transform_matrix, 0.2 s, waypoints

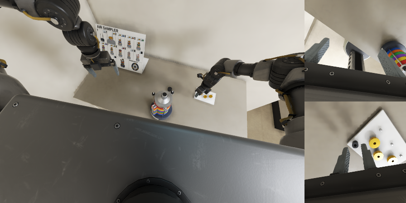R 535 -267 50, -1 0 -100, 73 -68 0, 27. L 400 320 317, 0 0 -100, 29 -96 0, 110. Base. Camera 108 11 752, 39 8 -92, 20 -98 0
right matrix: 0.679 0.734 -0.009 0.535 0.734 -0.679 -0.002 -0.267 -0.007 -0.005 -1.000 0.050; gripper: 0.027
left matrix: 0.956 0.295 0.001 0.400 0.295 -0.956 -0.001 0.320 0.001 0.002 -1.000 0.317; gripper: 0.110
base: 0.000 0.000 0.000

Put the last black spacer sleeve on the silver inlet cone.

right matrix: 0.685 0.728 0.001 0.535 0.728 -0.685 0.001 -0.267 0.001 0.000 -1.000 0.032
left matrix: 0.956 0.295 0.001 0.401 0.295 -0.956 -0.002 0.319 0.000 0.002 -1.000 0.317
